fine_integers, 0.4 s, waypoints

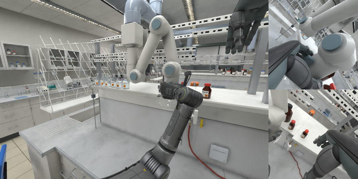R 709 -46 1691, 0 0 -100, 100 0 0, 114, tips 18 -13 147, 25 124 148, 5 125 149, -15 125 145, -33 123 122. L 834 197 1511, 100 1 0, 1 -100 4, 73, tips 16 -10 148, 26 -101 149, 5 -102 150, -14 -103 145, -33 -99 130. Camera 138 50 1622, 84 51 -21, 52 -85 0
70876,-4632,169064,-22222,-22207,51,11420,1774,-1265,14699,2509,12407,14843,469,12464,14914,-1493,12507,14473,-3342,12295,12239,83414,19716,151088,22071,538,21987,7340,1619,-1038,14804,2577,-10095,14931,534,-10220,14953,-1444,-10311,14492,-3260,-9924,12954

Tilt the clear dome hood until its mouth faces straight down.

70906,-4670,169047,-22218,-22211,27,11420,1774,-1263,14699,2510,12406,14843,469,12464,14914,-1494,12507,14473,-3342,12295,12239,83481,19567,151060,22023,642,21931,8666,1720,-329,14804,2484,-10877,14937,487,-10997,14912,-1441,-11170,14491,-3345,-11043,12849
